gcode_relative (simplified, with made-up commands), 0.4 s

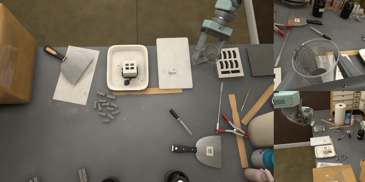R 372 447 108, 80 -33 -50, -12 -91 41, 69. Camera 746 178 981, -27 -1 -96, 1 100 -1

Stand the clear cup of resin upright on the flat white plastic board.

G91 G1 X-2.4 Y-28.4 Z-0.8 A10.1 B-4.1 C-11.9 S67.5
